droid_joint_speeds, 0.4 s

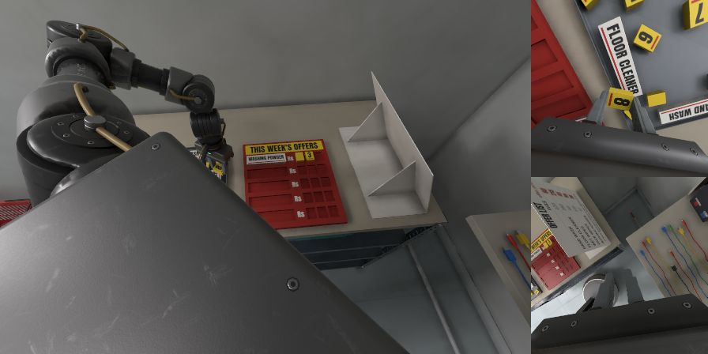R joints -55 147 68 82 -75 26 114, 624 -273 470, 23 18 -96, 47 -88 -6, 20. L joints 60 78 -93 119 -63 -21 142, 310 474 75, 0 0 -100, -28 96 0, 39. Torso joints 838. Base. Head 44 58. Camera 101 49 720, 38 37 -85, 70 -72 0

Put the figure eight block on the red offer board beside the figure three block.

[0.01, 0.01, 0.00, -0.02, -0.01, 0.01, -0.01, 0.82, 0.26, -0.57, 0.01, -0.39, -0.27, 0.14, -0.33, 0.72, -0.005, 0.000, 0.000, 0.000, 0.00, 0.00]
